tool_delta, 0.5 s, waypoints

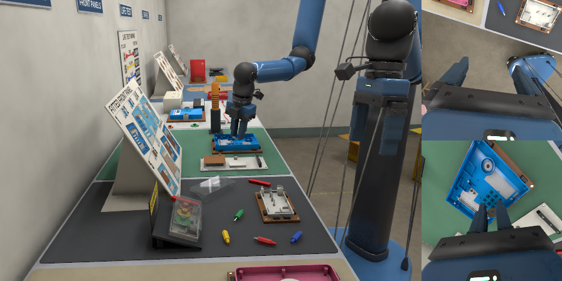R 89 368 1133, -9 98 17, 78 17 -60, 22. L 310 220 618, -7 99 -9, -12 8 99, 94. Base. Camera 1227, -1 32 95, 100 2 0

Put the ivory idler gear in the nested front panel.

R530482504528524429497 L500500500 B500500500
